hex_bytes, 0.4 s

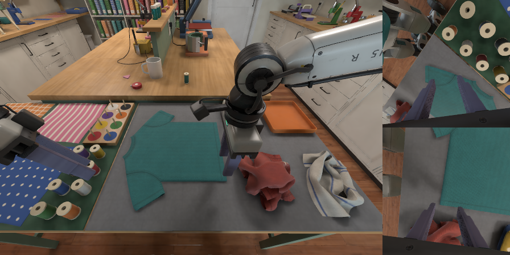R 96 350 207, 0 100 0, -1 0 100, 50. L -258 315 171, 43 90 3, -69 31 65, 50. Base. Head 0 46. Camera 1258, 0 72 70, 100 0 0

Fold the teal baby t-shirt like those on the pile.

8008008008008008009BF6AA5A09708C9894AE49C1800800800800800
